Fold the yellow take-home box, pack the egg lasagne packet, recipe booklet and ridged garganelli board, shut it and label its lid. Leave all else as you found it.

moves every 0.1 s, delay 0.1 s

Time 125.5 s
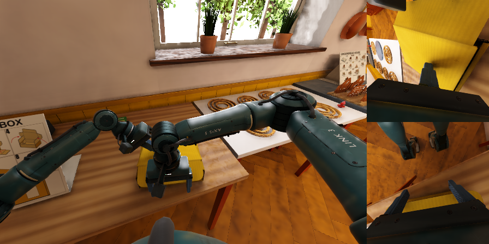C537 R494610302502599489401500486100e566543320 L480600338564576511424565491000e398577275 E493537

R498506512502500500500 L500498501
R498502516504501501500 L500496503
R497497520506501501500 L499494504
R497494523507501501500 L499494505
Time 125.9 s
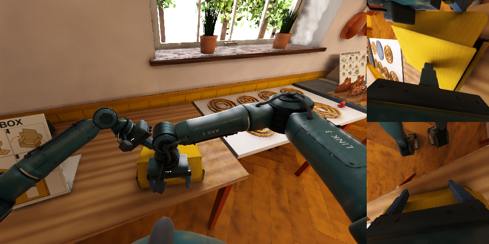C537 R493612307501600493401500486100e566544320 L480598338564576511424565491000e398576276 E493537

R497494524509501501500 L499495505
R497494523509501502500 L500497504
R498496521507501501500
R498497519505501501500e500494500 L500502500
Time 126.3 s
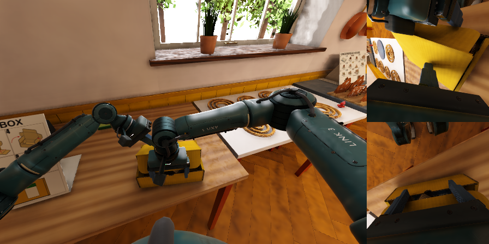C537 R492610316500600504401500486100e565541320 L479595340564576512424565492000e399575278 E493537

R499498513e501495500
R499498507e501497500
hold
hold
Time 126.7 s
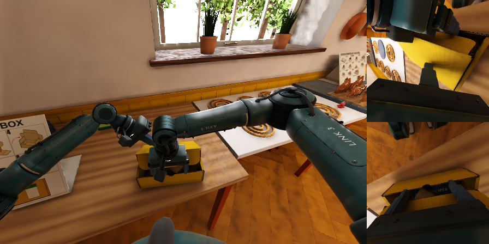C537 R492611319500600506401501486100e565541320 L479596341564576512424565492000e399575278 E493537

R501499503501500501500 L501508495499500501500
L502512492499499501500
R502500501500500500500 L502516491
R501500499 L502516492
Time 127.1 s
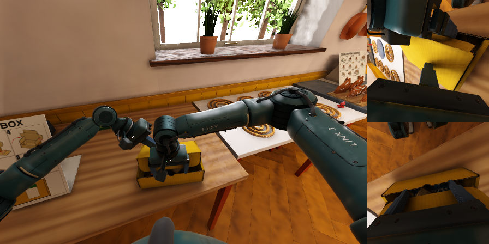C537 R492611320499600507401500485100e566541320 L479598339564576513424565491000e398576276 E493537

R502498495 L502515493
R503495492501500500500 L502513494
R507487492 L502514494
R512480493 L501515495
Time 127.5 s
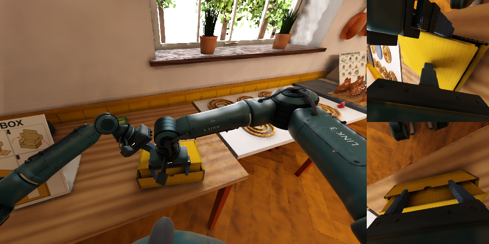C537 R493610317499600506401500485100e566541320 L480603337563576512424565490000e398578274 E493537

R515478493 L501514496
R515479492 L500513497
R512483494 L500511498
R509488496 L500509499
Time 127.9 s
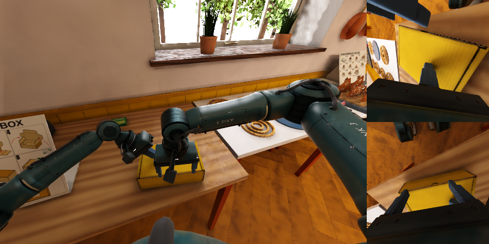C537 R499601314499600507401500485100e572536319 L480609335563576512424564491000e398580272 E493537

R505494498 L500506500
hold
hold
hold
hold
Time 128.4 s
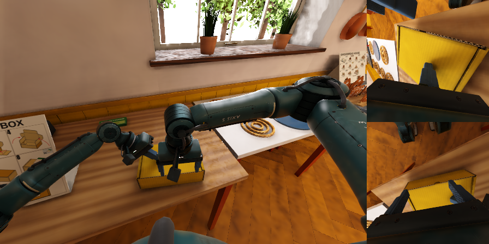C537 R501599313499600507401500485100e575534318 L480609335564576512425565491000e398581272 E493537

R508498504493508503460 L494492488
R517496508486516506460 L488481475
R523495510482520507460 L482478463
R525494511481522508460 L478485455
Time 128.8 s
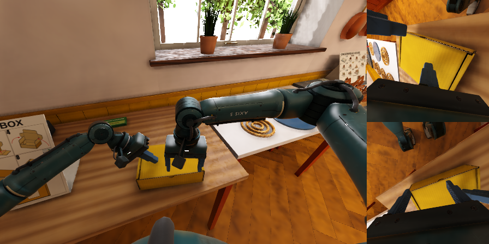C537 R505597315494600495400494501085e581536317 L477604328563576512424564490000e394580268 E493537

R526494513479525508460 L475490452
R527493514478526508460 L477491452
R529492515476527508468 L479491456
R530492516475529508500 L481492461
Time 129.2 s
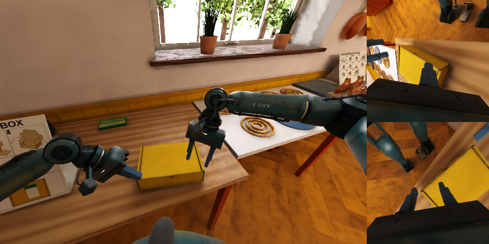C537 R516595321476592469409489539049e597541311 L467600308563577512424564490000e381574252 E493537

R531492518473530508500 L485494469
R531491519472531508500 L489496478
R532491521472532508500e523507480 L494498489
R534492523471532508500
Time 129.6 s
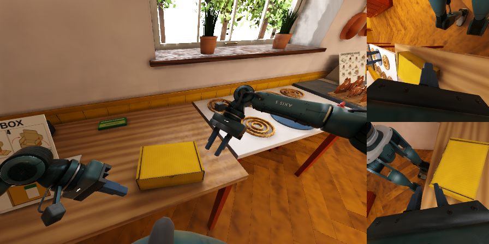C537 R530591329448572453436504577031e609547302 L462598296563577512424564490000e374564238 E493537

R535492525470532508500
R535492525470533508500
R535491526470533508500
R536492527470532509500
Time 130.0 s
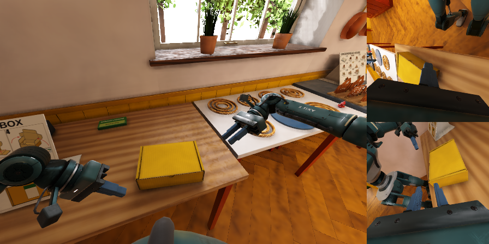C537 R544587339420544460476537590031e617550295 L461597296563577512424564490000e373563237 E493537

R537494529470532510500
R538495530471532510500 L500500500
R538495529472531510500
R538496529473531511500
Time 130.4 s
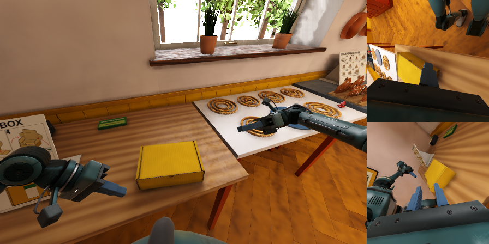C537 R560584352403520489507572569031e622553287 L461597296563577512424564490000e373563237 E493537

R538497529475530512500
R538498529476529512500
R538498528478527512500e509495484
R537499526480526512500e508496486
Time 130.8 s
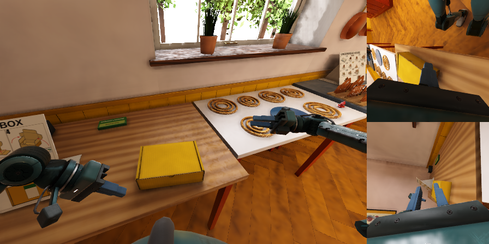C537 R576583364404507527515594531031e627553280 L461597296563577512424564490000e373563237 E493537

R536500525482525513500e507496486
R535501524484524513500 Le499497500
R533501522486523512500
R531501520487521511500 L500500500
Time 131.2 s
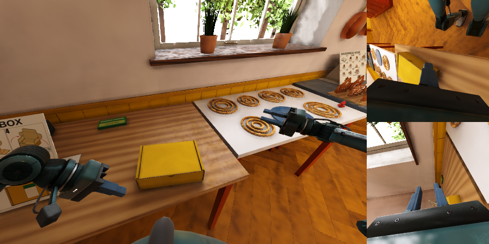C537 R592582375419501559503600502031e630551275 L461597296563577512424564490000e373563237 E493537

R529502518489519510500
R526501516492517509500
R516501510495510506500
R505500504498504502500
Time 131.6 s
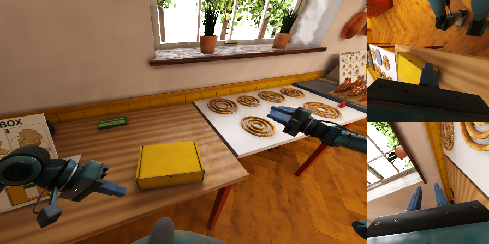C537 R603583382437501578488599489031e631551272 L461597296563577512424564490000e373563237 E493537

hold
hold
hold
B501501504
B503504512
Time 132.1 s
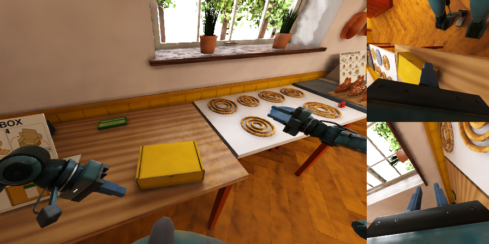C537 R603583383438502579487598488031e632551272 L461597296563577512424564490000e373563237 E493537

B506507522
R499500500 B508510530
B510513538
B512516546
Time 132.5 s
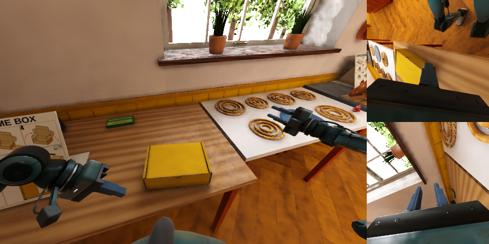C537 R603583383438502578487598488031e632551272 L461597296563577512424564490000e373563237 E493537

B514519554
B515521560
B516523566
B517524571
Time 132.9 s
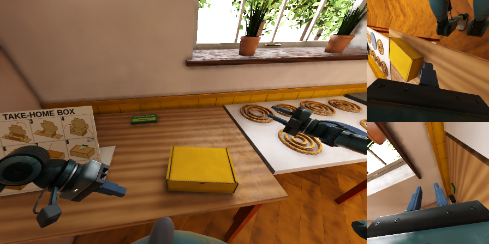C537 R603583383438502578487598488031e631551272 L461597296563577512424564490000e373563237 E493537

B519526576
B520528579
B520529582
B520529584
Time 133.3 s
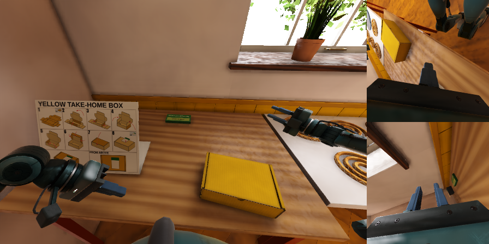C537 R603583383438502578487598488031e631551272 L461597296563577512424564490000e373563237 E493537

B520529585
B520529584
B520529583
B520528581
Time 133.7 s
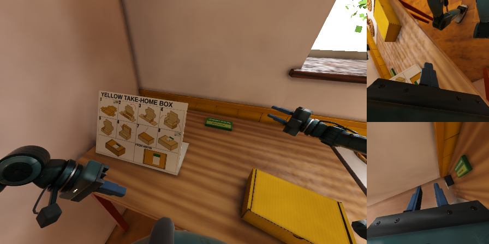C537 R603583383438502578487598488031e631551272 L461597296563577512424564490000e373563237 E493537

B519527578
B518526574
B517524569
B516522564
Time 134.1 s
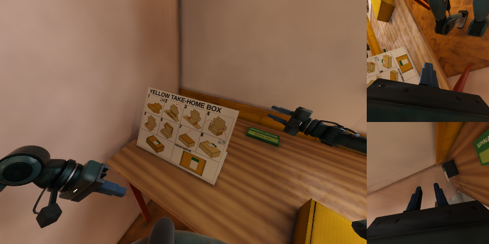C537 R603583383438502578488598488031e632551272 L461597296563576512424564490000e373563237 E493537

B515519557
B513517550
B511514542
B509512535
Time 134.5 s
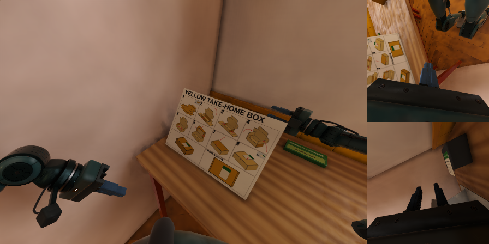C537 R603583383438502578488599488031e632551272 L461597296563576512424564490000e373563237 E493537

B506509526
B504506517
B502502508
hold
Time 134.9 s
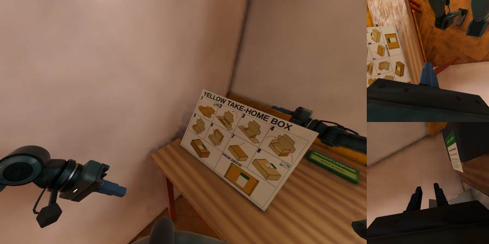C537 R604583383438502578488599488031e632551272 L462597296563576512424564490000e373563237 E493537

hold
hold
hold
hold
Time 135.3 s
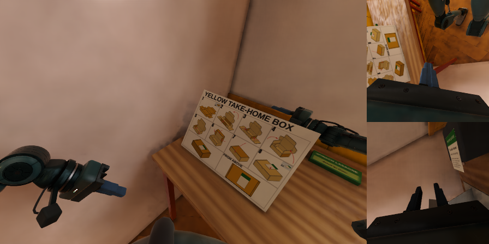C537 R604583383438502578488599488031e632551272 L461597296563577512424564490000e373563237 E493537

hold
R498515502
R495531504500500501500
R493540506499501501500
R494540507499501501500
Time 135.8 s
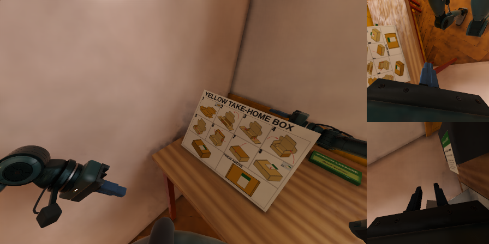C537 R603589383438501578487598488031e630554274 L461597296563577512424564490000e373563237 E493537

R493539507
R492538508
R489527513
R486514518
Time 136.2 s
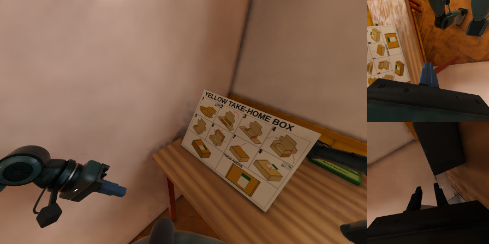C537 R600606386438501579486598487031e624564281 L461597296563577512424564490000e373563237 E493537

R486504517
R490500513
R495499507
hold
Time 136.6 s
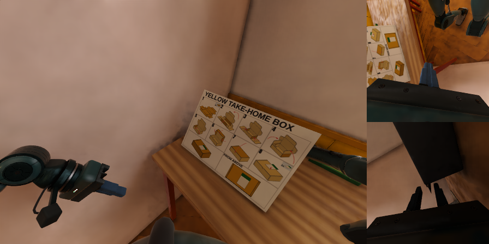C537 R594610393438501579486598487031e618568287 L461597296563577512424564490000e373563237 E493537

hold
R501500500500500500470
hold
hold
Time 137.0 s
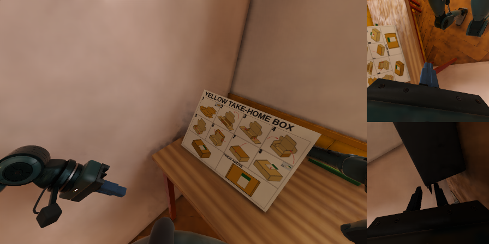C537 R594609394439502579486598487027e617568288 L461597296563577512424564490000e373563237 E493537

hold
hold
hold
hold
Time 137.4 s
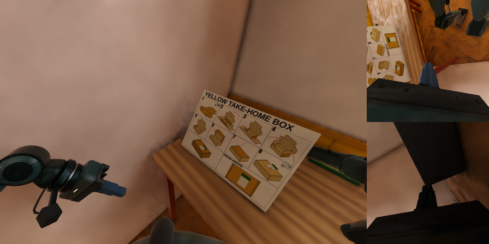C537 R594609394439501579486598487000e617568288 L461597296563577512424564490000e373563237 E493537

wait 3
R500502499
hold
hold
R501490500497500504500
R503479502494500507500
R505471503493500508500
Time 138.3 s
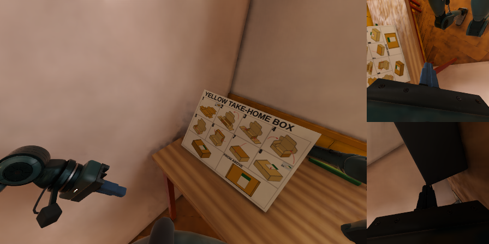C537 R594607394439501579482597485000e618567287 L461597296563577512424564490000e373563237 E493537

R505471503493500507500e510479496
R506472502495500505500e509480496
R506472500
R506472497
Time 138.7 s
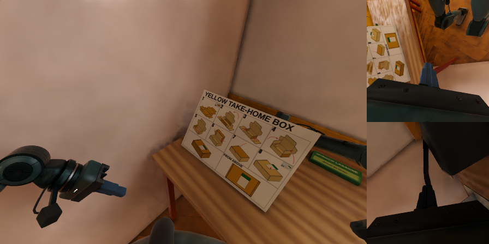C537 R597595395439503579474594477000e622560286 L461597296563577512424564490000e373563237 E493537

R506470494
R506468493
R505468492
R503479495
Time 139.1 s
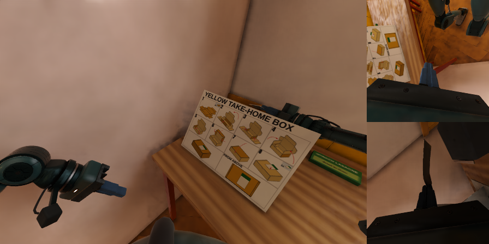C537 R599582392439503579474594477000e627553281 L461597296563577512424564490000e373563237 E493537

hold
R500500500
hold
hold
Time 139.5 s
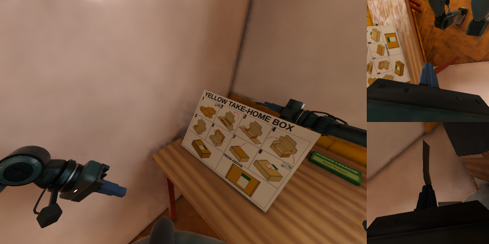C537 R599579392439502579474594477000e629551278 L461597296563577512424564490000e373563237 E493537

B498498495
B495495486
B492491475
B489488466
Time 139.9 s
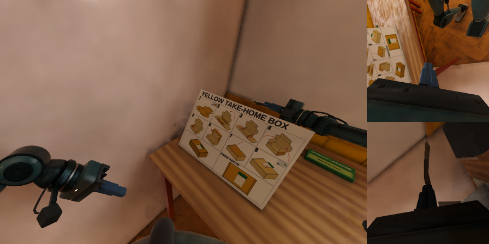C537 R600579391439502579474594477000e628551280 L462597296563576512424564490000e373563236 E493537

B485485456
B482482448
B480480440
B478477434
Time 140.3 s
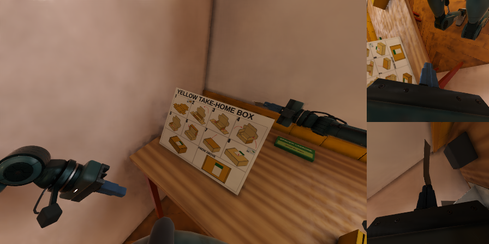C537 R600579392439502579474594477000e626551282 L462597296563576512424564490000e372563235 E493537

B475476428
B473474424
B472474420
B472473418
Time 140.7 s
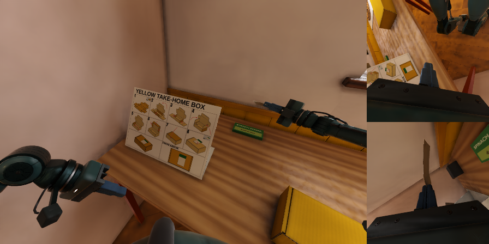C537 R600579391439502579474594477000e625551283 L461597296563577512424564490000e371563234 E493537

B472473418
B472473418
B472474420
B473474423
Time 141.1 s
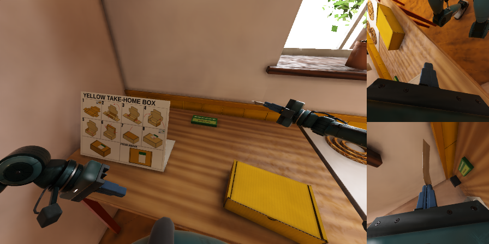C537 R600579391439502579474594477000e625551283 L461597296563577512424564490000e371563234 E493537

B475476429
B478478434
B480480441
B483482448
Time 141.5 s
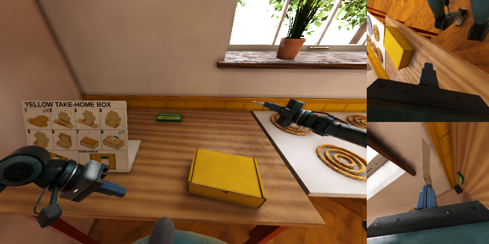C537 R600579391439502579474594477000e626551282 L461597296563577512424564490000e371563235 E493537

B486485457
B489489466
B492492476
B495495486
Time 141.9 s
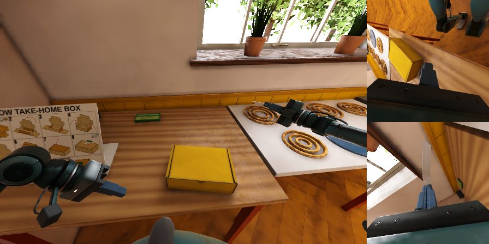C537 R599579391438502579474594477000e627551280 L461597296563577512424564490000e372563236 E493537

hold
hold
hold
hold
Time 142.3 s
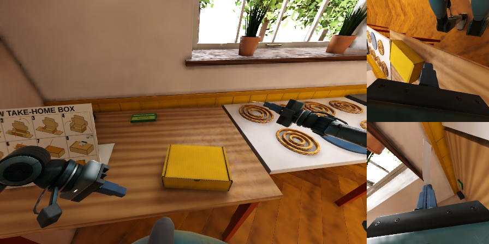C537 R600579391439502579474594477000e629551278 L461597296563577512424564490000e373563237 E493537

hold
R486503488500495500500 L511497509500501504535
R472505475500491500500 L522495518499502508500
R465508469500489500500 L528493524499503510500
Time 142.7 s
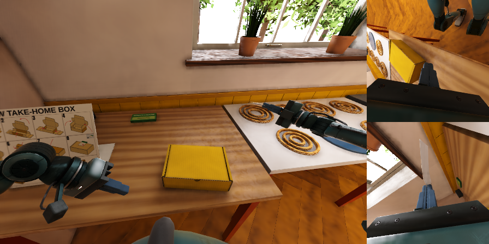C537 R596579388435502576475594476000e629551278 L465596298561579511422562491004e374565240 E493537

R463507468500488500500 L530492524499503511500
R461508466500488500500 L531492525500503511500
R461508465500489500500 L531492526500503510500
R459508463500488500500 L532491526499503510500
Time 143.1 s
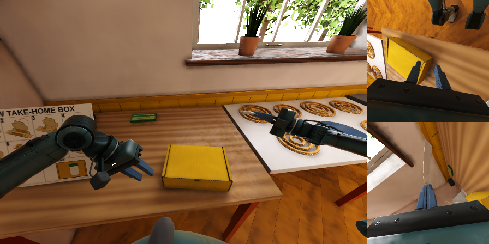C537 R580583374424502564479594472000e632550272 L477593309548587507413548494035e388572266 E493537

R460507463500488500500 L532491526499503510500
R460508463500488500500 L532491526500503510500
R460508464500488500500 L532491526500502510500
R460508465500488500500 L531491526500502510500
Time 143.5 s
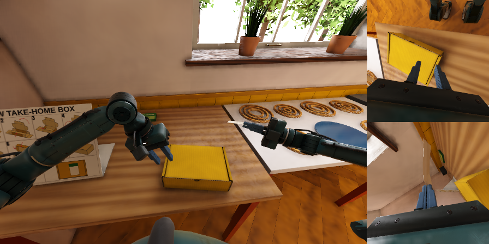C537 R563586358414502551484594469000e633549268 L490590320535594504406535497035e406568287 E493537

R462508465500488500500 L530492525500503510500
R464508466500489500500 L528492524500503510500
R466507468500489500500e498501506 L527492523500503510500
R468507470500488500500 L526492522500503509500
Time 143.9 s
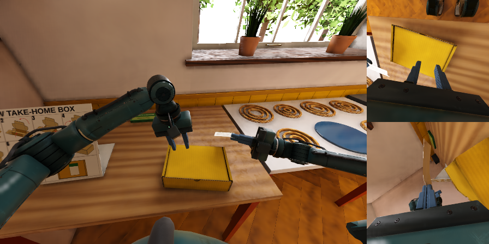C537 R547589343407502536489594467000e633551268 L503586331520598502402520501035e425560299 E493537

R470505473501488500500 L523493520500503509500
R473506474500488499500 L520494518500503510500
R477505477500489499500 L518494516500503510500e538472504
R481504481500491500500 L515495513500502507500e530473502
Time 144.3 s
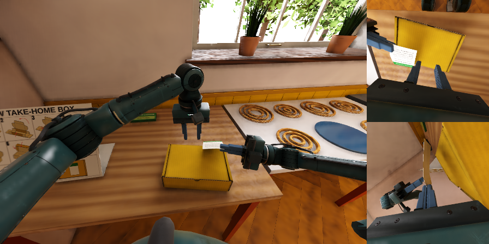C537 R535591332402503520496594466000e632552272 L512583339506600500400506505035e444550304 E493537

R485503485500495500500 L512496510500501504500e523481500
R489502490500497500500 L508497507
R493501494 L506498505
R497501498
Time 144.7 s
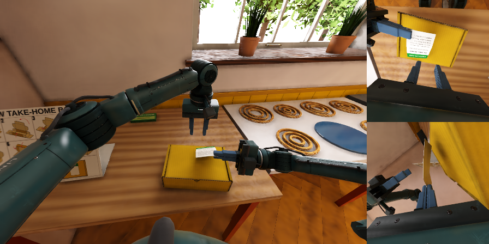C537 R529593326401502512498594466000e630553274 L517582343500600500400500507035e454542304 E493537

L501500501
hold
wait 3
R500499501
hold
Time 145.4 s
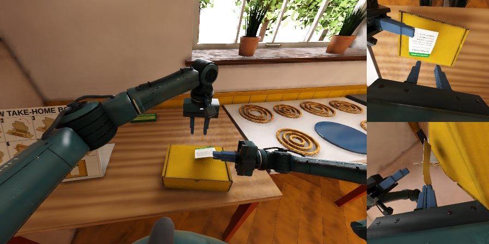C537 R529593326401502512498594466000e630553274 L517582344500600500400500507035e455542304 E493537

hold
hold
R497504502 L502509500
R494508503 L504517499
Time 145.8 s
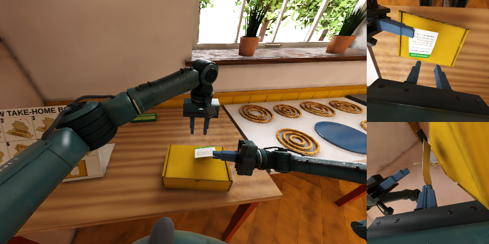C537 R529593326401502512498594466000e630553274 L517582344500600500400500507035e455542304 E493537

R495512501 L505523499
R498514496 L505523500
R500517492 L505523500
R500518492 L505522499
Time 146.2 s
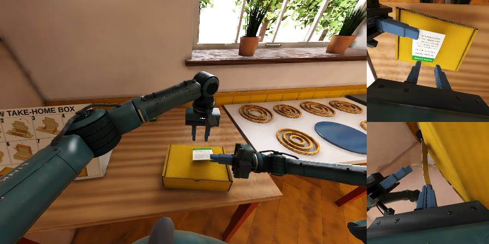C537 R527598326401502512498594466000e629556276 L519591343500600500400500507035e456547303 E493537

R499517493 L504520500
R499514495 L504518500
R500509497 L504514500
R500504499 L503510499
